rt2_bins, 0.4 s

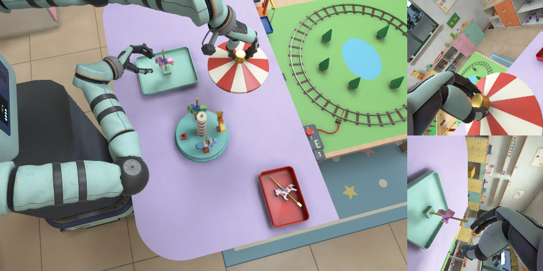R 450 109 158, 79 -10 -60, 23 96 15, 34, tips 13 16 104, 18 63 105, 3 63 105. L 683 -19 292, 0 0 -100, -100 9 0, 23, tips 13 -21 104, 18 -57 105, 4 -56 105. Base. Camera 473 -442 934, 9 34 -94, 97 -25 1

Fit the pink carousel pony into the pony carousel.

0 117 168 95 103 131 169 146 128 128 128 128 128 128 128 128 128 128 129 128 128 128 128 231 128 128 128 128 128 128 128 128 128 128 128 128
